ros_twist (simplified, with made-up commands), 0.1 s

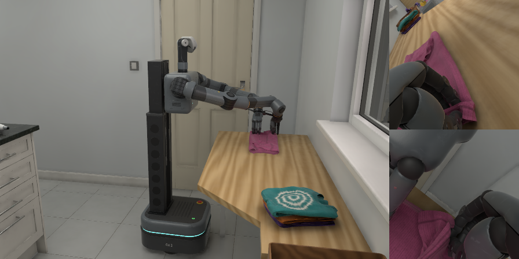R 642 120 15, 1 -5 -100, -3 100 -5, 0, tips 18 48 116, 25 60 122, 6 62 122, -14 65 121. L 519 120 17, 0 -10 -100, -1 100 -10, 1, tips 18 -44 118, 25 -61 123, 6 -63 122, -14 -64 121. Base. Camera 552 -2085 614, -19 95 -26, 98 20 0

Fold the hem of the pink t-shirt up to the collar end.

right_twist: {linear: {x: 0.000, y: -0.013, z: -0.008}, angular: {x: 0.00, y: 0.00, z: 0.00}}
right_gripper: {position: 0.000}
right_thumb: {thumb_x: -0.001, thumb_y: -0.020, thumb_z: 0.013}
right_index: {index_x: 0.000, index_y: 0.000, index_z: 0.000}
right_middle: {middle_x: 0.000, middle_y: 0.000, middle_z: 0.000}
right_ring: {ring_x: -0.008, ring_y: -0.009, ring_z: 0.000}
left_twist: {linear: {x: -0.001, y: -0.009, z: 0.000}, angular: {x: 0.00, y: 0.00, z: 0.00}}
left_gripper: {position: 0.000}
left_thumb: {thumb_x: -0.001, thumb_y: 0.008, thumb_z: 0.012}
left_index: {index_x: 0.000, index_y: 0.000, index_z: 0.000}
left_middle: {middle_x: 0.000, middle_y: 0.000, middle_z: 0.000}
left_ring: {ring_x: 0.000, ring_y: 0.000, ring_z: 0.000}
cmd_vel: {linear: {x: 0.000, y: 0.000}, angular: {z: 0.00}}
